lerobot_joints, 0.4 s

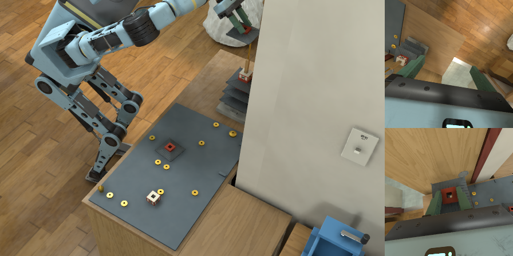R joints 156 7 -96 69 -105 90 76, 666 -55 1156, 70 -22 -68, -30 -95 0, 35. L joints 151 22 -84 64 108 -115 48, 566 162 1130, 0 0 -100, 0 100 0, 110. Torso joints 316. Base. Camera 854 -1401 2143, -17 64 -75, 96 29 2
{"right_j1.pos": 155.8, "right_j2.pos": 7.2, "right_j3.pos": -95.7, "right_j4.pos": 68.6, "right_j5.pos": -105.0, "right_j6.pos": 90.1, "right_j7.pos": 75.6, "right_grip.pos": 32, "left_j1.pos": 150.9, "left_j2.pos": 21.7, "left_j3.pos": -84.5, "left_j4.pos": 64.3, "left_j5.pos": 108.0, "left_j6.pos": -114.8, "left_j7.pos": 47.8, "left_grip.pos": 100, "t1.pos": 315.7, "forward.pos": 0.0, "left.pos": 0.0, "turn_left.pos": 0.0}

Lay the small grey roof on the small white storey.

{"right_j1.pos": 152.6, "right_j2.pos": 6.8, "right_j3.pos": -97.3, "right_j4.pos": 65.5, "right_j5.pos": -107.5, "right_j6.pos": 86.7, "right_j7.pos": 74.4, "right_grip.pos": 24, "left_j1.pos": 150.9, "left_j2.pos": 21.6, "left_j3.pos": -84.5, "left_j4.pos": 64.2, "left_j5.pos": 108.0, "left_j6.pos": -114.8, "left_j7.pos": 47.8, "left_grip.pos": 100, "t1.pos": 315.7, "forward.pos": 0.0, "left.pos": 0.0, "turn_left.pos": 0.0}
